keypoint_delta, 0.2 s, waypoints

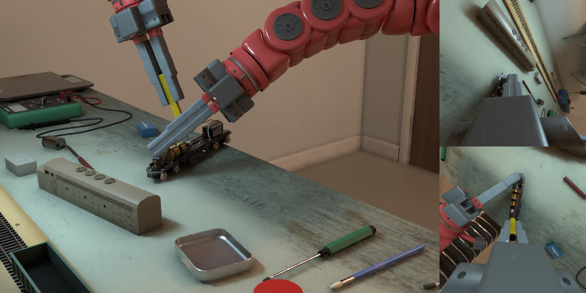R -78 191 804, 33 93 -17, -84 37 39, 10. L -90 240 712, -77 57 -27, -61 -78 11, 0. Camera 1140, -1 32 95, 100 3 0

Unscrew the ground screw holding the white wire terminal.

R500500499492504506507497497 L500501500500501500500501500
